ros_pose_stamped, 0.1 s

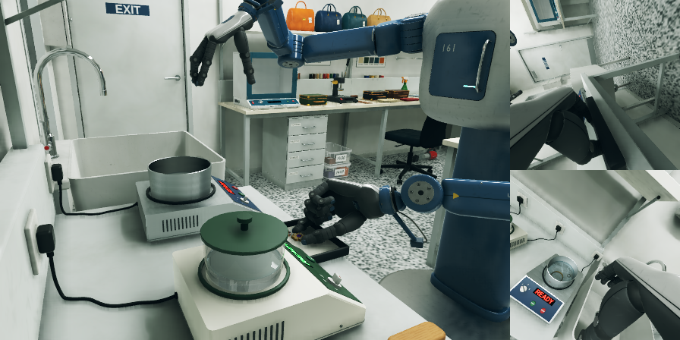R 775 -307 356, 0 0 -100, 100 0 0, 136, tips 21 -15 175, 30 148 177, 6 149 178, -18 150 173, -40 147 146. L 723 72 21, 89 -15 -44, 17 99 2, 15, tips 21 -40 177, 21 -92 179, 9 -61 101, -14 -57 90, -30 -56 81. Camera 1163 706 424, -41 -86 -31, -90 43 2
right_pose: {position: {x: 0.7751, y: -0.3067, z: 0.3563}, orientation: {x: -0.707, y: -0.707, z: 0.001, w: 0.001}}
right_gripper: {position: 0.1363}
right_thumb: {thumb_x: 0.0212, thumb_y: -0.0155, thumb_z: 0.1753}
right_index: {index_x: 0.0299, index_y: 0.1484, index_z: 0.1770}
right_middle: {middle_x: 0.0056, middle_y: 0.1491, middle_z: 0.1780}
right_ring: {ring_x: -0.0178, ring_y: 0.1497, ring_z: 0.1727}
right_little: {little_x: -0.0399, little_y: 0.1470, little_z: 0.1459}
left_pose: {position: {x: 0.7230, y: 0.0724, z: 0.0209}, orientation: {x: 0.077, y: 0.844, z: -0.038, w: 0.530}}
left_gripper: {position: 0.0151}
left_thumb: {thumb_x: 0.0210, thumb_y: -0.0405, thumb_z: 0.1768}
left_index: {index_x: 0.0212, index_y: -0.0923, index_z: 0.1788}
left_middle: {middle_x: 0.0091, middle_y: -0.0613, middle_z: 0.1008}
left_ring: {ring_x: -0.0136, ring_y: -0.0570, ring_z: 0.0896}
left_little: {little_x: -0.0298, little_y: -0.0562, little_z: 0.0806}

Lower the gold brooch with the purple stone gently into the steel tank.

right_pose: {position: {x: 0.7752, y: -0.3064, z: 0.3563}, orientation: {x: -0.707, y: -0.707, z: 0.001, w: 0.000}}
left_pose: {position: {x: 0.7230, y: 0.0722, z: 0.0208}, orientation: {x: 0.077, y: 0.844, z: -0.037, w: 0.530}}
left_gripper: {position: 0.0000}
left_thumb: {thumb_x: 0.0220, thumb_y: -0.0485, thumb_z: 0.1748}
left_index: {index_x: 0.0222, index_y: -0.0843, index_z: 0.1764}
left_middle: {middle_x: 0.0090, middle_y: -0.0614, middle_z: 0.0968}
left_ring: {ring_x: -0.0146, ring_y: -0.0571, ring_z: 0.0864}
left_little: {little_x: -0.0289, little_y: -0.0570, little_z: 0.0774}
